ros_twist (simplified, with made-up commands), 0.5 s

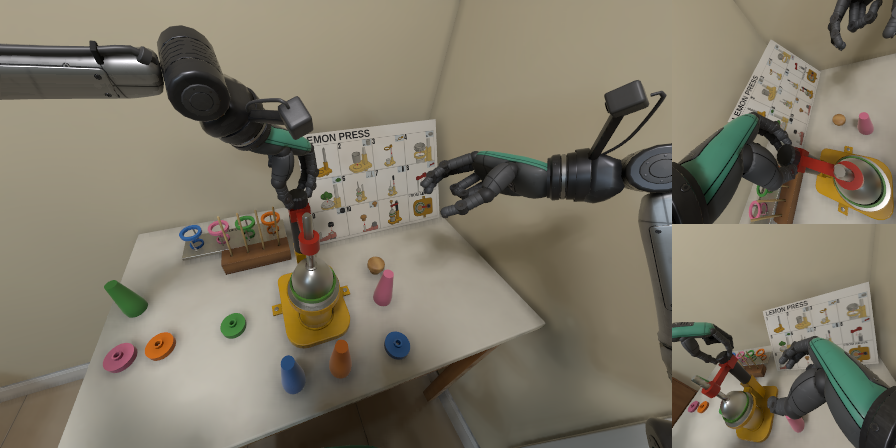R 452 -201 292, -6 83 -56, 100 7 -1, 53, tips 15 13 125, 23 80 125, 6 80 125, -10 40 66, -21 39 59. L 494 29 275, -1 0 -100, -82 57 0, 27, tips 16 -25 124, 24 -67 125, 5 -66 125, -10 -43 56, -22 -41 51. Base. Camera 150 -8 524, 73 -7 -68, -8 -100 1

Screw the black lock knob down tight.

right_twist: {linear: {x: 0.000, y: 0.000, z: 0.000}, angular: {x: 0.00, y: 0.00, z: 0.00}}
right_gripper: {position: 0.052}
right_thumb: {thumb_x: 0.000, thumb_y: 0.000, thumb_z: 0.000}
right_index: {index_x: 0.000, index_y: 0.000, index_z: 0.000}
right_middle: {middle_x: 0.000, middle_y: 0.000, middle_z: 0.000}
right_ring: {ring_x: 0.000, ring_y: 0.000, ring_z: 0.000}
right_little: {little_x: 0.000, little_y: 0.000, little_z: 0.000}
left_twist: {linear: {x: -0.001, y: -0.001, z: -0.002}, angular: {x: 0.00, y: 0.01, z: -0.67}}
left_gripper: {position: 0.012}
left_thumb: {thumb_x: 0.000, thumb_y: 0.000, thumb_z: 0.000}
left_index: {index_x: 0.000, index_y: 0.000, index_z: 0.000}
left_middle: {middle_x: 0.000, middle_y: 0.000, middle_z: 0.000}
left_ring: {ring_x: 0.000, ring_y: 0.000, ring_z: 0.000}
left_little: {little_x: 0.000, little_y: 0.000, little_z: 0.000}
cmd_vel: {linear: {x: 0.000, y: 0.000}, angular: {z: 0.000}}
